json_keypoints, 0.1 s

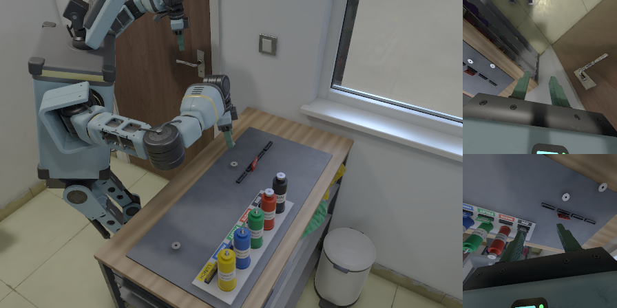R 486 -267 236, 19 -7 -98, 21 98 -3, 66. L 404 267 359, 9 -1 -100, 17 99 0, 39. Base. Camera 242 -1277 1025, 18 75 -64, 97 -24 0
{"right": {"points": [463.0, -258.3, 353.4, 477.1, -308.7, 237.2, 494.8, -224.7, 234.7]}, "left": {"points": [393.4, 268.5, 478.4, 408.7, 296.2, 358.9, 398.6, 238.1, 358.7]}, "base": [0.0, 0.0, 0.000]}

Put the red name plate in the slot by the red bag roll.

{"right": {"points": [492.7, -236.9, 316.8, 505.0, -288.7, 201.0, 532.3, -207.3, 199.3]}, "left": {"points": [393.6, 268.8, 477.9, 408.8, 296.3, 358.4, 398.7, 238.2, 358.3]}}
